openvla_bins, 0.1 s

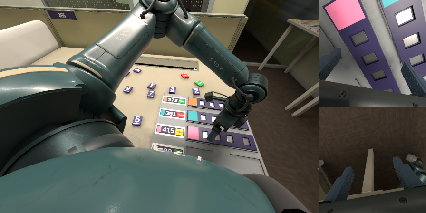R 570 144 338, 1 65 76, -18 75 -64, 72. L 233 88 449, 0 65 76, 74 -51 43, 110. Base. Head 42 49. Camera 461, 0 -65 -76

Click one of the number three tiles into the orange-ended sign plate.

128 128 128 128 128 128 166 128 133 131 129 130 129 254 128 128 128 128 128
